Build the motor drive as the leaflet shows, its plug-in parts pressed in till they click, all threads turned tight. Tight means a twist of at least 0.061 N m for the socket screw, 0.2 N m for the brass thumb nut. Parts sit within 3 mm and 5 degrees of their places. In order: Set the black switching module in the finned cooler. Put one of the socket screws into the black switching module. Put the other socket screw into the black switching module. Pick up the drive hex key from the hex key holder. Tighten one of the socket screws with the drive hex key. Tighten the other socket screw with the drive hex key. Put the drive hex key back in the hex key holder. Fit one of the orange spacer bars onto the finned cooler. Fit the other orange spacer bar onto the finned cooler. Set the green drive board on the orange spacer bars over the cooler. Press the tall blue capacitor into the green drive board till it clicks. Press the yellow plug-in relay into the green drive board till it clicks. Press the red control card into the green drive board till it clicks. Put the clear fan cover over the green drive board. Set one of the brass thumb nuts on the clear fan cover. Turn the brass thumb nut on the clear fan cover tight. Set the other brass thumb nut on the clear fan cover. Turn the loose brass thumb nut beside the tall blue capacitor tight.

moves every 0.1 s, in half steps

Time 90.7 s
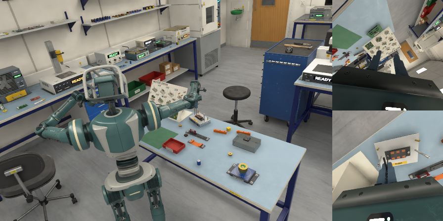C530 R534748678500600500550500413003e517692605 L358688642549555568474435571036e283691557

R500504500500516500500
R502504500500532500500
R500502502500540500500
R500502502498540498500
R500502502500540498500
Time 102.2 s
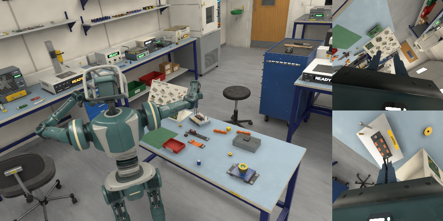C530 R534748678500600500402500479003e516693605 L358688642549555568474435571036e283691557

R500500500498390500500
R500500500498390500500
R500500500500390500500
R500500500500390500500
R500500500500390500500
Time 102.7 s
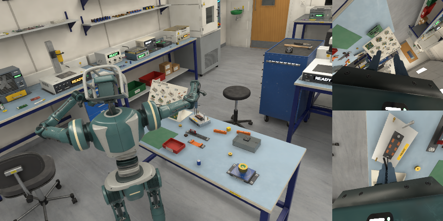C530 R534748678500600500473500404003e516693605 L358688642549555568474435571036e283691557

R500500500500392500500e503494496
R500500500500402500500
R500498500500414500500
R498500500500432502500
R500500500500450502500
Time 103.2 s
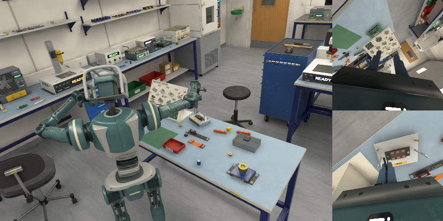C530 R534748678500600500552500414003e516692605 L358688642549555568474435571036e283691557

R500500500500472500500
R500500500
hold
hold
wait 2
R500502500
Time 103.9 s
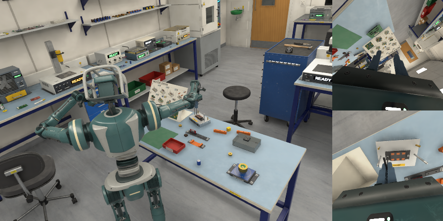C530 R534748678500600500562500421003e516692605 L358688642549555568474435571036e283691557

R500504500
R500506500
R500506500
R500506500
hold
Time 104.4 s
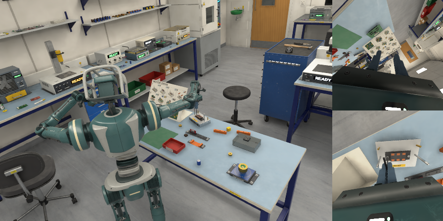C530 R534749678500600500562500421003e516693605 L358688642549555568474435571036e283691557

hold
hold
R500500500500518500500
R500500500500538500500
R500500502500558500500
R500500502500576500500
